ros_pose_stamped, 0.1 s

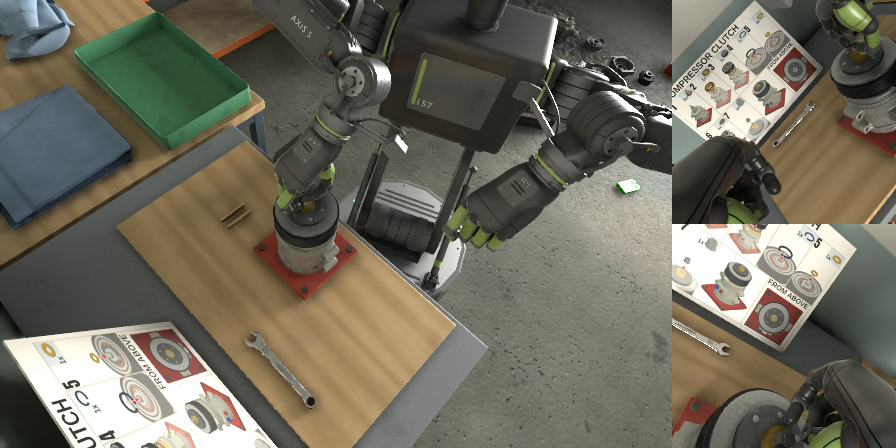R 451 -165 196, -1 1 -100, 84 -54 -1, 12, tips 17 28 106, 17 66 108, 6 44 72, -10 40 63, -22 40 57. L 424 95 245, 0 -1 -100, -77 64 -1, 21, tips 16 -22 106, 17 -72 108, 6 -44 74, -10 -40 66, -21 -39 59. Camera 811 -13 799, -49 -13 -86, -37 93 7
right_pose: {position: {x: 0.4506, y: -0.1653, z: 0.1959}, orientation: {x: -0.877, y: -0.481, z: 0.002, w: 0.007}}
right_gripper: {position: 0.0118}
right_thumb: {thumb_x: 0.0174, thumb_y: 0.0282, thumb_z: 0.1061}
right_index: {index_x: 0.0172, index_y: 0.0663, index_z: 0.1082}
right_middle: {middle_x: 0.0061, middle_y: 0.0438, middle_z: 0.0724}
right_ring: {ring_x: -0.0098, ring_y: 0.0396, ring_z: 0.0632}
right_little: {little_x: -0.0218, little_y: 0.0400, little_z: 0.0571}
left_pose: {position: {x: 0.4242, y: 0.0947, z: 0.2453}, orientation: {x: 0.422, y: -0.906, z: 0.006, w: 0.002}}
left_gripper: {position: 0.0210}
left_thumb: {thumb_x: 0.0164, thumb_y: -0.0220, thumb_z: 0.1063}
left_index: {index_x: 0.0167, index_y: -0.0721, index_z: 0.1077}
left_middle: {middle_x: 0.0063, middle_y: -0.0439, middle_z: 0.0739}
left_ring: {ring_x: -0.0101, ring_y: -0.0402, ring_z: 0.0658}
left_little: {little_x: -0.0211, little_y: -0.0393, little_z: 0.0593}

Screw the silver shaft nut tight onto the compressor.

right_pose: {position: {x: 0.4513, y: -0.1661, z: 0.1948}, orientation: {x: -0.743, y: -0.669, z: 0.001, w: 0.009}}
right_gripper: {position: 0.0114}
right_thumb: {thumb_x: 0.0177, thumb_y: 0.0283, thumb_z: 0.1061}
right_index: {index_x: 0.0172, index_y: 0.0653, index_z: 0.1072}
right_middle: {middle_x: 0.0061, middle_y: 0.0432, middle_z: 0.0739}
right_ring: {ring_x: -0.0098, ring_y: 0.0396, ring_z: 0.0645}
right_little: {little_x: -0.0216, little_y: 0.0395, little_z: 0.0584}
left_pose: {position: {x: 0.4242, y: 0.0946, z: 0.2450}, orientation: {x: 0.422, y: -0.906, z: 0.005, w: 0.002}}
left_gripper: {position: 0.0216}
left_thumb: {thumb_x: 0.0164, thumb_y: -0.0213, thumb_z: 0.1061}
left_index: {index_x: 0.0169, index_y: -0.0726, index_z: 0.1077}
left_middle: {middle_x: 0.0063, middle_y: -0.0436, middle_z: 0.0732}
left_ring: {ring_x: -0.0101, ring_y: -0.0402, ring_z: 0.0659}
left_little: {little_x: -0.0215, little_y: -0.0393, little_z: 0.0588}
